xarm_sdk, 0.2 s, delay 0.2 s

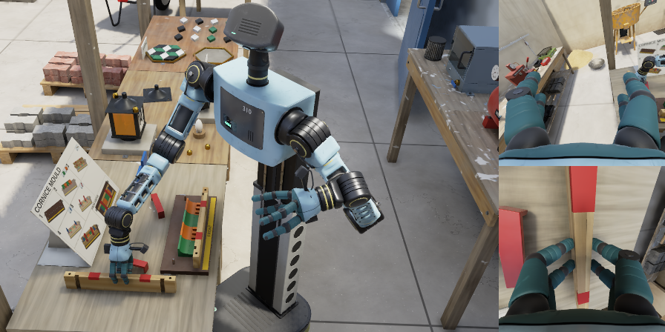R 546 -103 55, 22 22 -95, 68 67 31, 17, tips 19 -17 131, 19 16 131, -19 16 130, -19 -17 131. L 388 368 579, 82 -52 -24, -57 -75 -33, 112, tips 19 66 131, 19 -66 131, -19 -66 131, -19 66 131. Base. Camera 993 926 1368, -56 -56 -62, -73 69 3
right.set_servo_cartesian([545.7, -103.3, 55.4, 162.0, -0.1, 134.8])
right.set_gripper_position(128)
right.move_thumb(18.7, -16.7, 130.6)
right.move_index(18.6, 16.4, 130.8)
right.move_middle(-18.6, 16.4, 130.5)
right.move_ring(-18.6, -16.8, 130.6)
left.set_servo_cartesian([387.7, 367.9, 578.7, -125.5, -66.0, -89.1])
left.set_gripper_position(850)
left.move_thumb(18.6, 66.1, 131.0)
left.move_index(18.6, -66.1, 131.0)
left.move_middle(-18.6, -66.1, 131.0)
left.move_ring(-18.6, 66.1, 131.0)
base.move(0.0, 0.0, 0.0)

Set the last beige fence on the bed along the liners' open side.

right.set_servo_cartesian([529.5, -108.0, 103.6, 162.7, 0.5, 139.9])
right.set_gripper_position(17)
right.move_thumb(18.7, 0.2, 123.3)
right.move_index(18.6, -8.3, 118.9)
right.move_middle(-18.6, -8.1, 118.6)
right.move_ring(-18.6, 7.2, 119.2)
left.set_servo_cartesian([387.6, 368.0, 578.8, -125.3, -66.0, -89.3])
base.move(0.1, 0.0, 0.0)
